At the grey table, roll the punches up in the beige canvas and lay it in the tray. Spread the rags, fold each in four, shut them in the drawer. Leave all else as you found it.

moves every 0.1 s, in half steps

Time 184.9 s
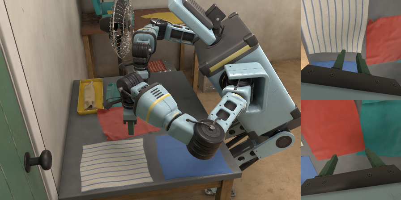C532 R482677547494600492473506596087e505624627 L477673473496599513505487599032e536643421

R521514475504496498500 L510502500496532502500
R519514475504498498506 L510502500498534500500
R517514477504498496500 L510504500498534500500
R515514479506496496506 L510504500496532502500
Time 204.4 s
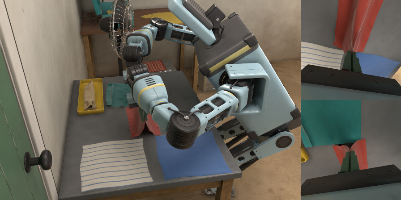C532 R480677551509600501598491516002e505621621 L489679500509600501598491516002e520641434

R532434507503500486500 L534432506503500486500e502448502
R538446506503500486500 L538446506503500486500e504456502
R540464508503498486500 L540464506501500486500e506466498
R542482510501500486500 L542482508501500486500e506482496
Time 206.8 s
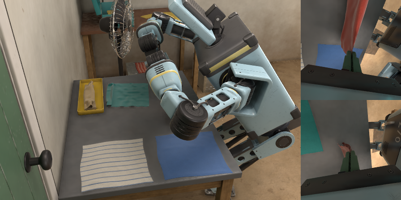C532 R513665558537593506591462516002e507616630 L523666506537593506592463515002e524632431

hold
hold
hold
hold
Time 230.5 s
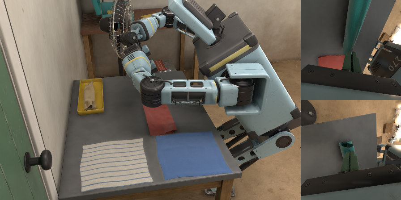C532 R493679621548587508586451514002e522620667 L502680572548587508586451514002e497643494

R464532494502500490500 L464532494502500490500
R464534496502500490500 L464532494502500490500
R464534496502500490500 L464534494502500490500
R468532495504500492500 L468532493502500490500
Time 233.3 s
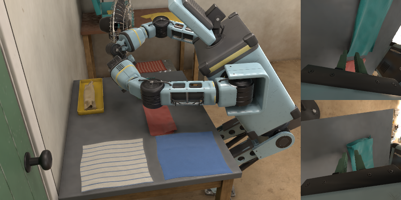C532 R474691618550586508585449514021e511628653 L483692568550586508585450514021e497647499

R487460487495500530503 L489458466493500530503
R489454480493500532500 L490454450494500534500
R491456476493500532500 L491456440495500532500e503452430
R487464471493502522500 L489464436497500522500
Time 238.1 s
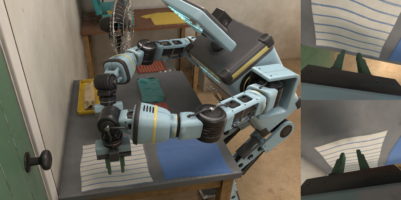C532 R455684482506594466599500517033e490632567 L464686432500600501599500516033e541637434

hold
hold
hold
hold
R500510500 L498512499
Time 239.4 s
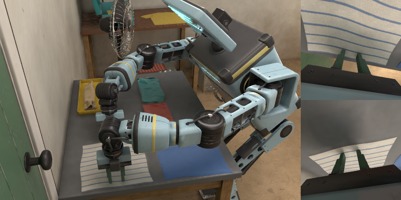C532 R454695481506594466599500517033e489637567 L464697432500600499599500517033e541643434

hold
hold
hold
R500502500 L500502500
R501504498 L500504500
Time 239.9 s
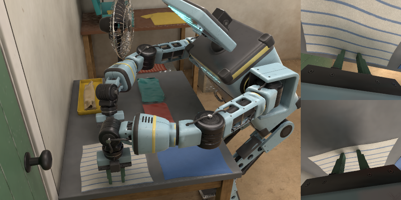C532 R455696481505594466599500517033e489638567 L464698432500600500599500517033e541644434

R501506498 L500506500
R501506498 L500508500
R501508498 L500508500
L500508500
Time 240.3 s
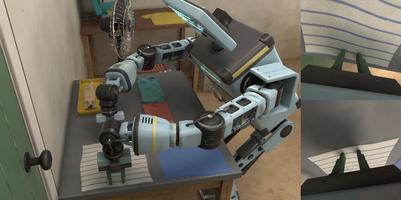C532 R455696481505594466599501517033e490638567 L464699432500600499599500517033e541644434

R501508498501500498496 L500510500501500498496
hold
L500508500501500498497
R501508498501500498497
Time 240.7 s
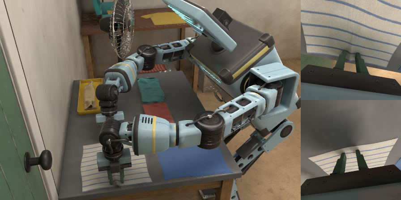C532 R454696481505594466599500516029e490638566 L464699432500600499599500517027e541644435

hold
R503508499
R503508499500500500497 L500508500500500500497
hold
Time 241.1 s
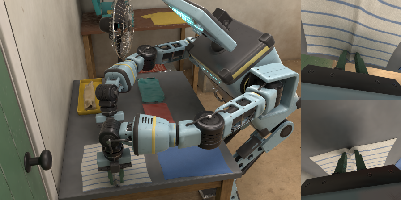C532 R454696481505594466599501516023e490638566 L464699432500600499599500517024e541644434

hold
hold
hold
hold
hold
hold
R503510499
hold
hold
R503508499
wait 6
R501510498
hold
R503508499
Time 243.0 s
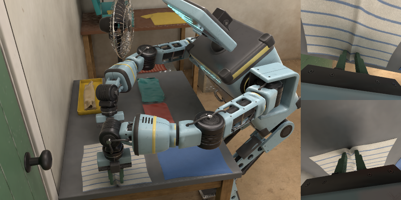C532 R454696481505594466599501516023e490638566 L464699432500600499599501517024e541644434

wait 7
R503510499
hold
hold
R503508499
L501510498
hold
L503508499
hold
R503510499
L500508500
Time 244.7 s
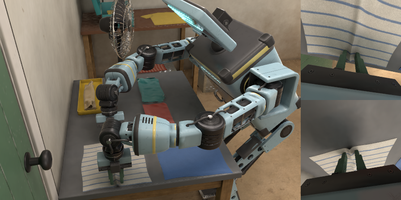C532 R454696481505594466599501516023e490638567 L464699432499600499599501517024e541644434

R503508499501498498496 L500508500501500498496
hold
L501510498501500498497
R501510498
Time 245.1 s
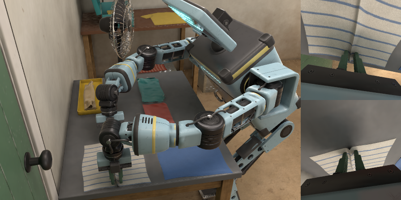C532 R454696481505594466599500517019e490638566 L464699432500600500599500517017e541644435

L501508498
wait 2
R503508499
L501508498500500500503
hold
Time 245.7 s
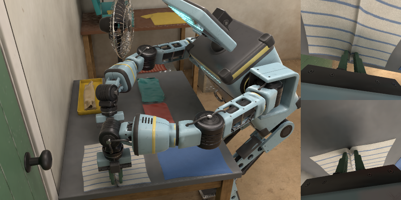C532 R454696481505594466599500517019e490638566 L464699432500600500599500517019e541644434

hold
L500508500501500498497
R501510498
L501508498500500500491
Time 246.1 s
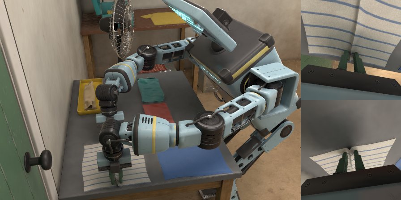C532 R454696481505594466599500517019e490638566 L464699432500600500599500517017e541645435

hold
R503508499 L501510498501500498509
hold
L501508498
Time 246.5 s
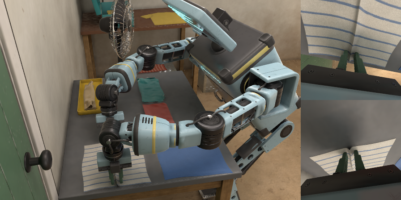C532 R454696481505594466599500517019e490638566 L464699432500600500599500517019e541645435

R501510498
hold
hold
hold
R503508499
hold
hold
R501510498
hold
hold
R503508499 L500510500
hold
hold
R501510498 L501508498
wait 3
R502508501
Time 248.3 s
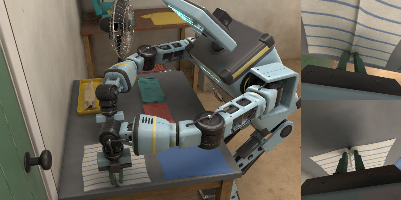C532 R454696481505594466599500517019e490638566 L464699432500600500599500517019e541645434

hold
R501510498
hold
hold
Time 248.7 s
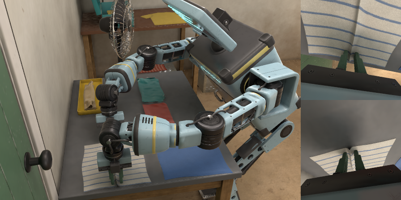C532 R454696481505594466599500517019e490638566 L464699432500600500599500517019e541645434

L500510500
R501508498
hold
L501508498
hold
R501510498
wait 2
R500508500
L500510500
R501510498500500500496 L500510500500500500496
L501508498
R503508499501500498497 L501508498501500498497
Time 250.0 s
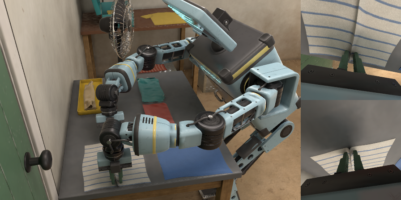C532 R454696481505594466599501516015e490638566 L464699432499600500599501516015e541645434

hold
hold
R503510499
R503510499501500498497 L501508498500500500497
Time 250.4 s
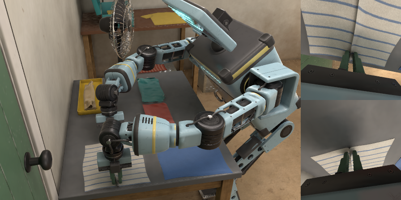C532 R454696481505594466599500516009e490638566 L464699432500600500599500516009e541645434

hold
hold
hold
R502508501502498501497 L501508498501500498497
hold
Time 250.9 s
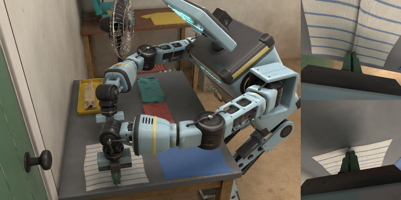C532 R455696481505594466599501517003e490638566 L464699432500600500599500516003e541645434

R500510500501500498505 L500508500501500498504
hold
R500510500501500498497 L500508500500500500497
hold
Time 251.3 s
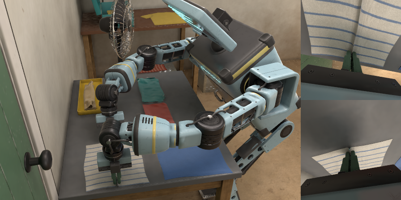C532 R455696481506594466599500516003e490639566 L464699432500600500599500516004e541645434

hold
R500510500502500501505
hold
L501510498501500498505
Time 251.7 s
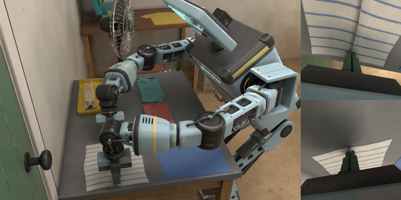C532 R455696481505594466599500516002e490638566 L464699432499600500599501516002e541645434

R500508500
L500508500
hold
hold
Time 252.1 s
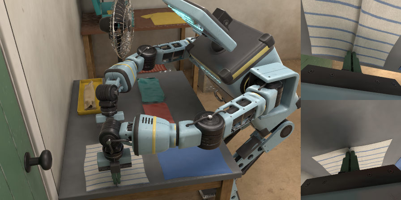C532 R455696481505594466599500516002e490638566 L464699432500600500599500517003e541645434

hold
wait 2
R502492501 L500490500
R502476501503500499500 L502470501
R503462503504500499500 L504454501
